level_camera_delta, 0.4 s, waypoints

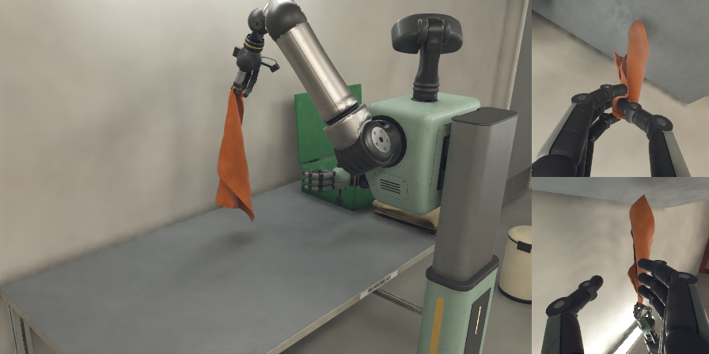R 157 618 1731, -100 1 5, -5 0 -100, 51, tips 0 -35 145, 23 33 147, 0 33 147, -23 33 147. L -77 305 1663, -28 93 26, -34 16 -93, 1, tips 0 4 142, 23 0 143, 0 -14 148, -23 -2 144. Base. Camera 814, 1 34 94, 100 -2 0

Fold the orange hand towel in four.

R499500499500500500499t500500500i500500500m500500500r500500500 L499500499500500500499t500489494i500500500m500516494r500503498 B501426502
